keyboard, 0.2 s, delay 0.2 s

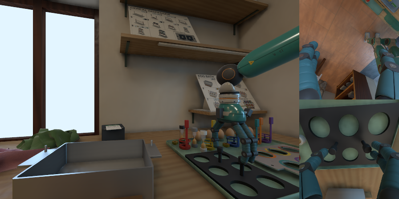R 253 159 395, 0 100 0, 26 0 -97, 93, tips 0 -55 146, 12 55 147, -12 55 147. L -429 -13 -329, 0 100 0, 70 0 72, 126, tips 0 75 145, 12 -74 147, -12 -74 147. Base. Head -46 0. Camera 229, 0 0 100, 100 0 0

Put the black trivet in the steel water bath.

R> x18 thumb 0 11 1 index 0 -8 0 middle 0 -8 0
